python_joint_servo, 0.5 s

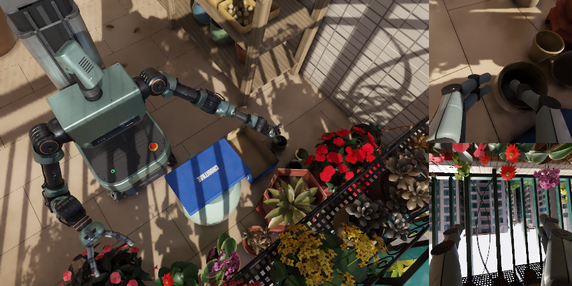R joints 16 24 137 22 -80 -77, 572 -250 524, 92 14 -37, -15 99 1, 126, tips 0 -75 146, 12 74 147, -12 74 147. L joints 22 43 27 19 -28 127, 449 787 91, 32 56 -77, 87 -49 0, 32, tips 0 25 145, 12 -24 146, -12 -24 146. Torso joints 86. Camera 827 -22 1633, -33 27 -90, 59 81 3
right.servo_j([0.282, 0.412, 2.384, 0.387, -1.402, -1.339])
right.gripper.move(0.126)
right.move_thumb(0.000, -0.075, 0.146)
right.move_index(0.012, 0.074, 0.147)
right.move_middle(-0.012, 0.074, 0.147)
left.servo_j([0.380, 0.747, 0.476, 0.330, -0.486, 2.221])
left.gripper.move(0.032)
left.move_thumb(0.000, 0.025, 0.145)
left.move_index(0.012, -0.024, 0.146)
left.move_middle(-0.012, -0.024, 0.146)
torso.move(0.086)

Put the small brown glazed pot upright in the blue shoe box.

left.servo_j([0.386, 0.748, 0.468, 0.333, -0.483, 2.215])
left.gripper.move(0.022)
left.move_thumb(0.000, 0.019, 0.145)
left.move_index(0.012, -0.018, 0.146)
left.move_middle(-0.012, -0.018, 0.146)
